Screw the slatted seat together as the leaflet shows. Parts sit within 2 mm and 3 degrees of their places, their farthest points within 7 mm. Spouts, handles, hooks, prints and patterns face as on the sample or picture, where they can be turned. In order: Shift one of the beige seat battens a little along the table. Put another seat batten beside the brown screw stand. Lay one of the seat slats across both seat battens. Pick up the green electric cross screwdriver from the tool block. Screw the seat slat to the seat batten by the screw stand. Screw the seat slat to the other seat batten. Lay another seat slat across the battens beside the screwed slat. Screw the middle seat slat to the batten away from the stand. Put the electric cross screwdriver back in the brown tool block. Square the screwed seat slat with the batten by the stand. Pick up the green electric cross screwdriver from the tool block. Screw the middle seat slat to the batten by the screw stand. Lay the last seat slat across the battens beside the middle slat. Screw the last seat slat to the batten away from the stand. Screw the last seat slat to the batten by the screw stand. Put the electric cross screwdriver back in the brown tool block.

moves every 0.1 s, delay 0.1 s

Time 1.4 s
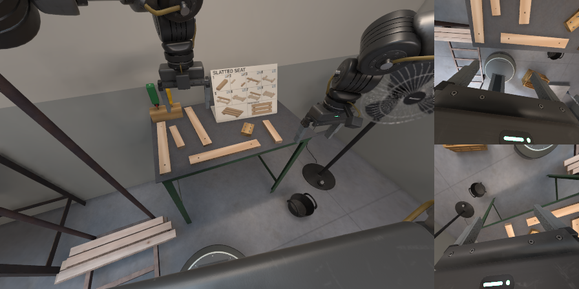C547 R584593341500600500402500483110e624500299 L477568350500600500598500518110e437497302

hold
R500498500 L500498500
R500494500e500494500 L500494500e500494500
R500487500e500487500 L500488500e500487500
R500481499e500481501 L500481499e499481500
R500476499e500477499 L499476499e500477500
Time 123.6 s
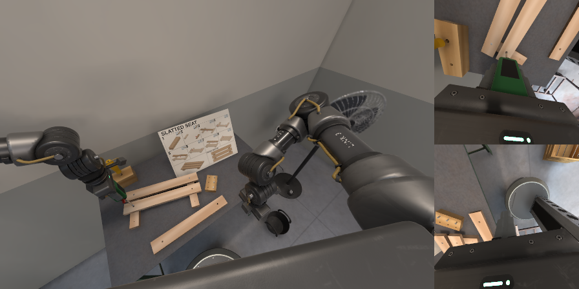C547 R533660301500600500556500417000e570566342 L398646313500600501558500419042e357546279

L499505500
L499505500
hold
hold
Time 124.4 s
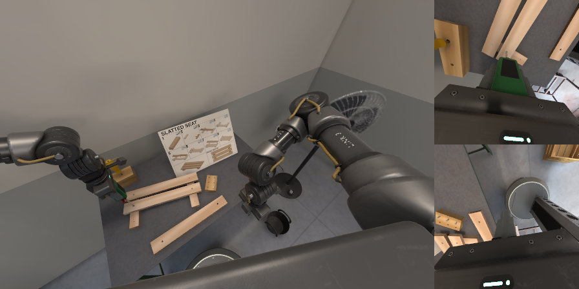C548 R533660301500600500556500417000e570566342 L398644313500600500558500419042e357545278

hold
L501497499
hold
hold
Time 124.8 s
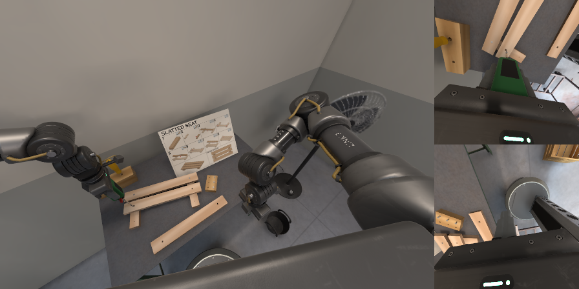C547 R533660301500600500556500417000e570566342 L398641312500600500558500419042e357544278

hold
hold
L500498502
L500498504
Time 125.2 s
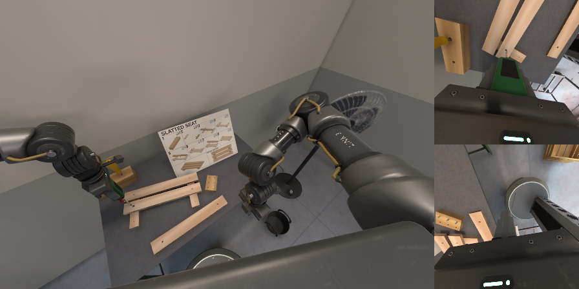C548 R533660301500600500556500417000e570566342 L398641312500600500558500419042e357544278

L500499504
L500501502
L500505500
L500508499
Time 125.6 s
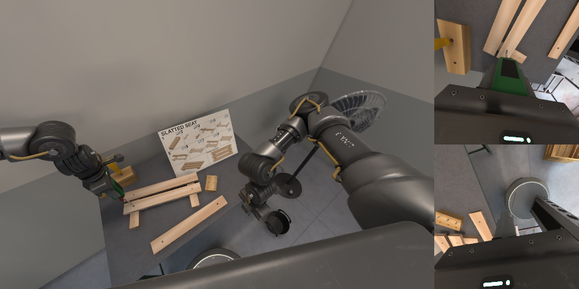C548 R533660301500600500556500417000e570566342 L398641313500600500558500419042e357544278

L500507497
L501503496
L501501496
hold
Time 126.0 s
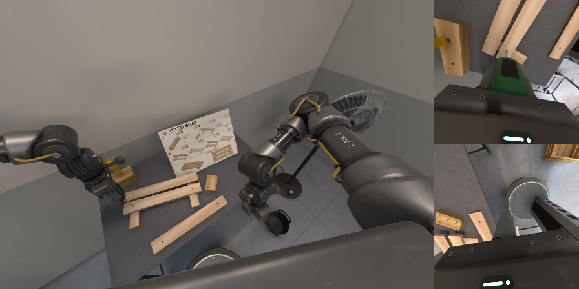C548 R533660301500600500556500417000e570566342 L398644313500600500558500419042e357546279

hold
L500499500
hold
hold
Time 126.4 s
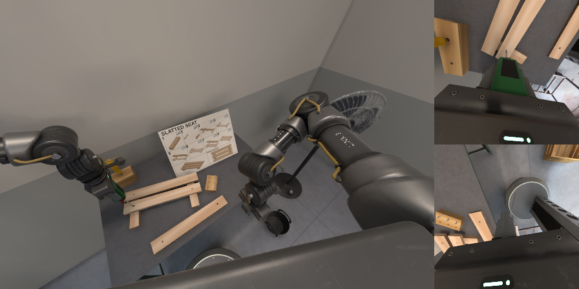C547 R533660301500600500556500417000e570566342 L398645312500600500558500419042e357546278

hold
R493501503500501500540 L500498502
R483503507500502500540 L500495503
R468506514500503500540 L500489503
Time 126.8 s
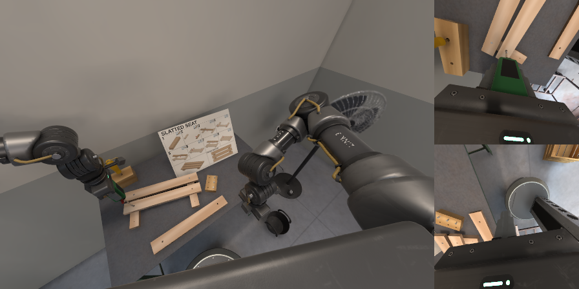C547 R532660302500600500555500417002e568566342 L398644313500600500558500419042e357546279

R457508519500504500540 L500483501
R450508522500505501534 L500482498
R449509522500506501500 L500484496
R449509523500506500500
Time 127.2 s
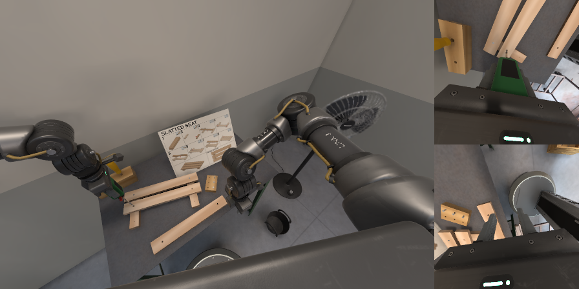C548 R517663308500600500551500414052e560567342 L398639313500600500558500419042e357543278

R449509523500505500500e461503494 L501495499
R448509523500505500500e461502493
R447509524501506501500e462504491
R448510523501506501500e459507488
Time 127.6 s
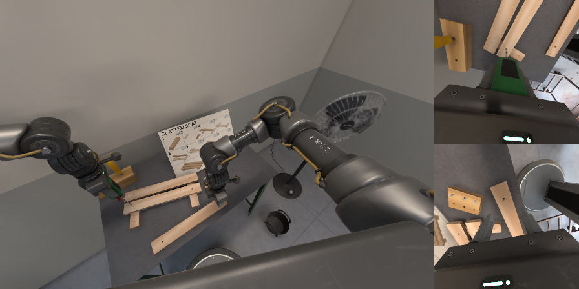C547 R497668317501600499544499410057e545569340 L398638312500600500558500419042e357542277

R449509523501506501500
R449509522500505500500
R449509523500505500500
R454510521501505501500
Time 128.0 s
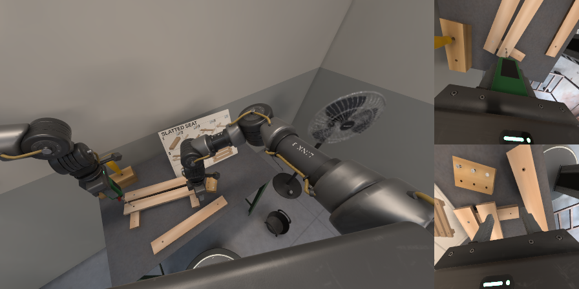C547 R473672327500600499536499407057e523573331 L398638312500600500558500419042e357542277

R463511517501505501500
R477511511
R490512505
R499509502
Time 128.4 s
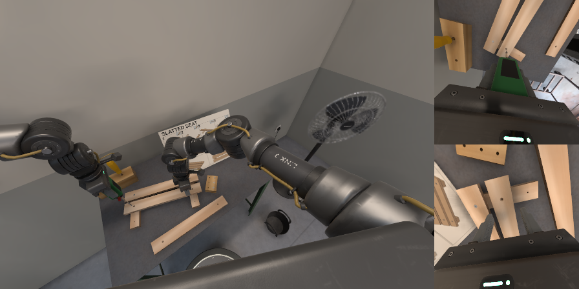C547 R461676333500600499531499405057e513577324 L398638312500600500558500419042e357542277

hold
R501501500
hold
hold
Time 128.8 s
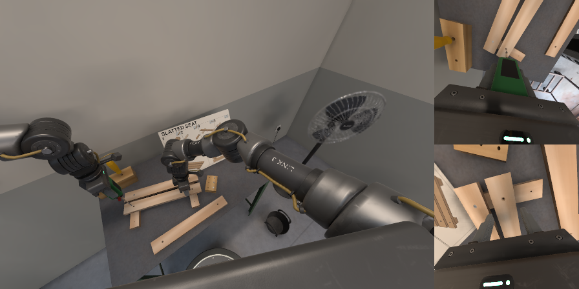C548 R460678333500600500531500405057e512578324 L398638312500600500558500419042e357542277

R500505500
R501510500
R501514500
R501515500
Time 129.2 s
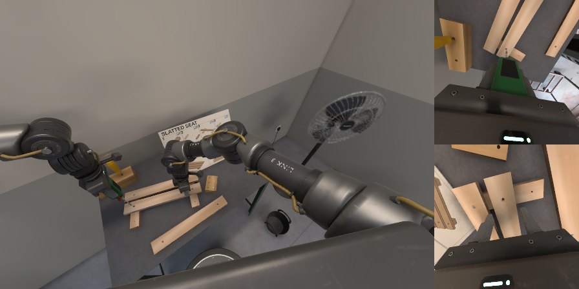C547 R460680333500600500532500405057e512579323 L398638312500600500558500419042e357542277

R501514499
R500511499
R500507500
hold
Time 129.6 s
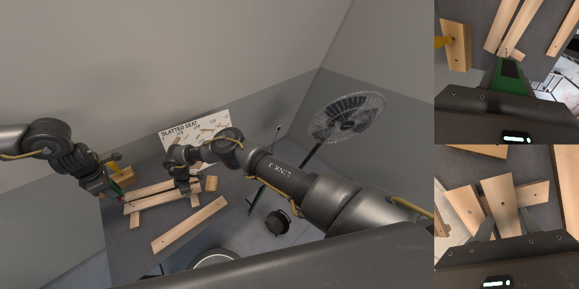C548 R460686333500600500531500405057e511584320 L398638312500600500558500419042e357542277

hold
R501499500500500499460
R501499500500500499460
R500499500500500500460
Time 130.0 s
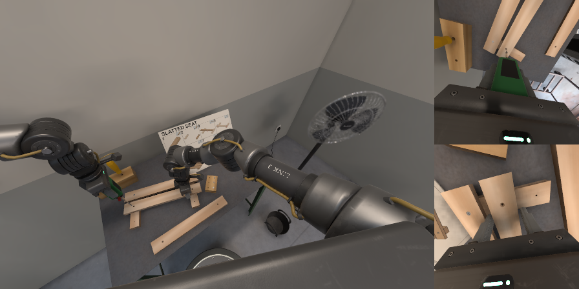C548 R460686333500600500531500405056e510584320 L398638312500600500558500419042e357542277

R500500500501500500460
R500500500501500500490
R500500500500500501490
R501500500500500500490
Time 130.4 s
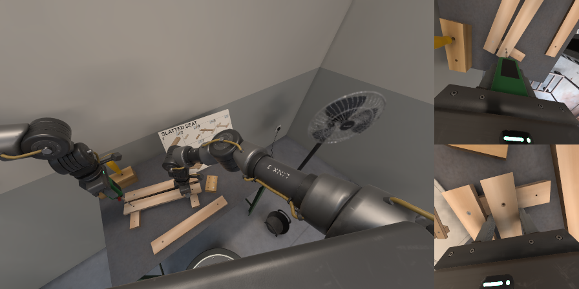C547 R460686333500600500531500405050e510584320 L398638312500600500558500419042e357542277

hold
hold
hold
hold
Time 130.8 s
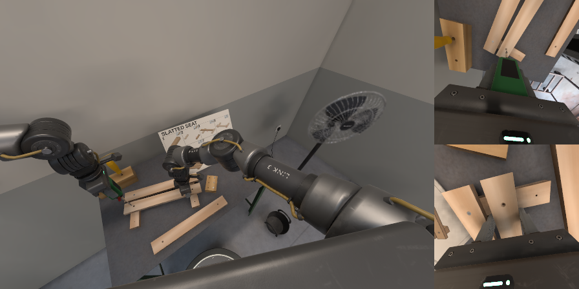C547 R461686333500600500531500405050e510584320 L398638312500600500558500419042e357542277

hold
hold
hold
hold
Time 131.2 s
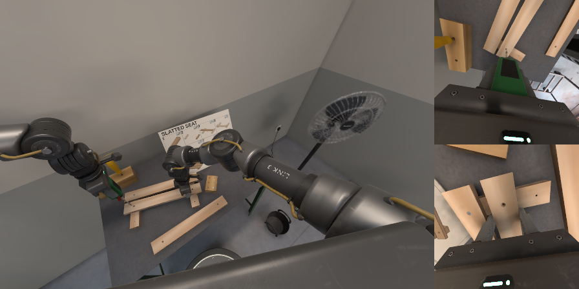C547 R461686333500600500531500405050e510584320 L398638312500600500558500419042e357542277

hold
R501499500500499500500
R500499500500498500500
hold
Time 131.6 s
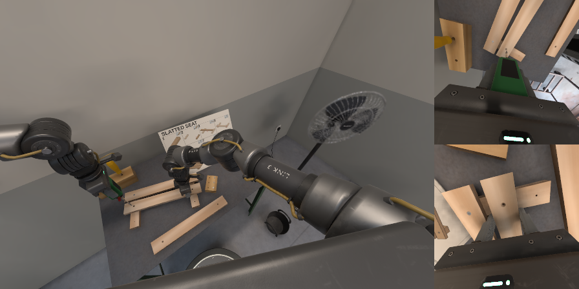C547 R461686333500600500532500405050e510584320 L398638312500600500558500419042e357542277

R499500500
hold
R500500500
hold
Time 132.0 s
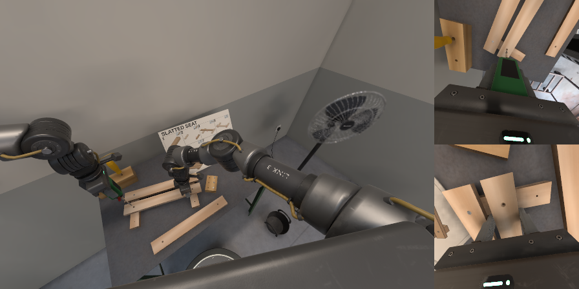C547 R460686334501600500533500406050e510584320 L398638312500600500558500419042e357542277

hold
R500499500500499501500
hold
R499499500
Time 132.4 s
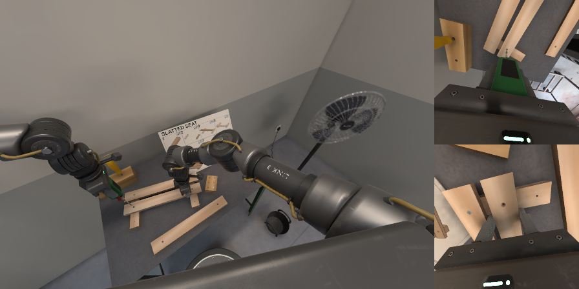C548 R460686334500600500534500406050e510584320 L398638312500600500558500419042e357542277

R499500500
hold
R500500500
hold
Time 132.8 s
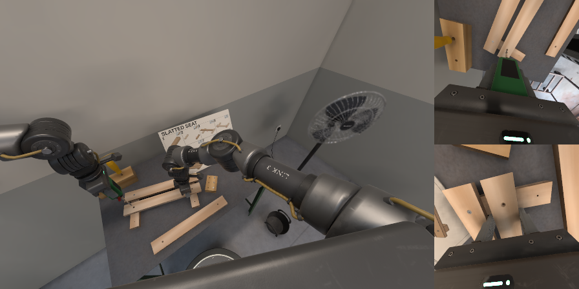C547 R460686334500600500534500406050e509584319 L398638312500600500558500419042e357542277

hold
hold
R500499501
hold
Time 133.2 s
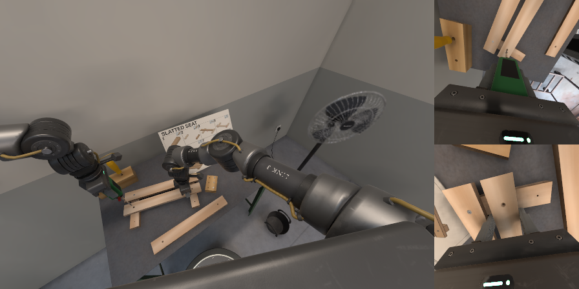C547 R460686334501600500534500406050e509584319 L398638312500600500558500419042e357542277

R500500500
hold
hold
hold
